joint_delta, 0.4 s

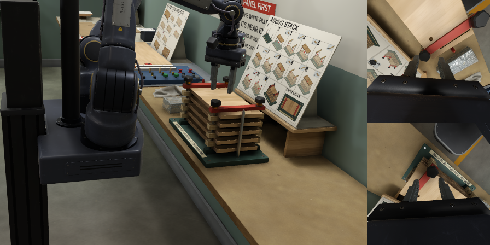R joints -78 51 -89 104 33 73 119, 400 -124 234, 0 0 -100, -68 73 0, 44. L joints 1 37 28 78 -36 79 -97, 522 125 234, 1 0 -100, -76 65 -1, 44. Torso joints 510. Base. Camera -149 -1287 606, 33 87 -36, 94 -32 8

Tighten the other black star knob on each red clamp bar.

R569417627450400466133500 L444442412567560459958500 B500500500
